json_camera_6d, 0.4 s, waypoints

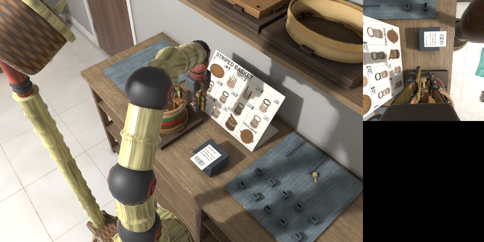R 70 -60 1313, 5 64 76, -76 52 -39, 13. Base. Camera 1223, -3 -64 -77
{"arm": {"position": [0.070, -0.060, 1.313], "rotation": [0.651, 0.561, -0.511, -0.758, 0.521, -0.393], "gripper": 0.013}, "base": [0.000, 0.000, 0.000]}

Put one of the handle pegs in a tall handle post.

{"arm": {"position": [0.010, -0.087, 1.322], "rotation": [0.642, 0.572, -0.510, -0.766, 0.508, -0.395], "gripper": 0.000}, "base": [0.000, 0.000, 0.000]}
